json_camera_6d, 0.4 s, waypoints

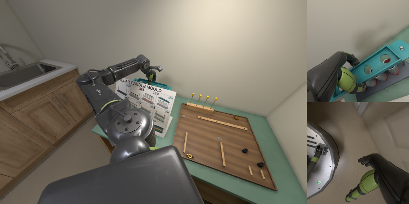R 196 985 383, -74 49 45, 67 61 43, 96, tips 15 -12 123, 21 106 124, 4 106 125, -13 107 122, -28 104 102. L -14 -144 782, -3 74 67, -38 62 -69, 51, tips 15 -13 124, 23 -79 125, 6 -79 126, -10 -42 56, -22 -42 51. Base. Head 73 42. Camera 1426, 0 -74 -67
{"right": {"position": [0.196, 0.985, 0.383], "rotation": [0.063, -0.624, 0.779, 0.667, 0.607, 0.432], "gripper": 0.096, "thumb": [0.015, -0.012, 0.123], "index": [0.021, 0.106, 0.124], "middle": [0.004, 0.106, 0.125], "ring": [-0.013, 0.107, 0.122], "little": [-0.028, 0.104, 0.102]}, "left": {"position": [-0.014, -0.144, 0.782], "rotation": [0.925, 0.277, -0.260, -0.379, 0.616, -0.690], "gripper": 0.051, "thumb": [0.015, -0.013, 0.124], "index": [0.023, -0.079, 0.125], "middle": [0.006, -0.079, 0.126], "ring": [-0.010, -0.042, 0.056], "little": [-0.022, -0.042, 0.051]}, "base": [0.000, 0.000, 0.000], "head": [1.273, 0.730]}

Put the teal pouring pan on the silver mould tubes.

{"right": {"position": [0.196, 0.985, 0.382], "rotation": [0.067, -0.627, 0.776, 0.661, 0.610, 0.436], "gripper": 0.096, "thumb": [0.015, -0.012, 0.123], "index": [0.021, 0.106, 0.124], "middle": [0.004, 0.106, 0.125], "ring": [-0.013, 0.107, 0.122], "little": [-0.028, 0.104, 0.102]}, "left": {"position": [-0.013, -0.141, 0.785], "rotation": [0.921, 0.280, -0.270, -0.388, 0.615, -0.686], "gripper": 0.037, "thumb": [0.016, -0.031, 0.121], "index": [0.023, -0.070, 0.124], "middle": [0.006, -0.069, 0.123], "ring": [-0.010, -0.042, 0.057], "little": [-0.021, -0.042, 0.051]}, "base": [0.000, 0.000, 0.001], "head": [1.265, 0.729]}
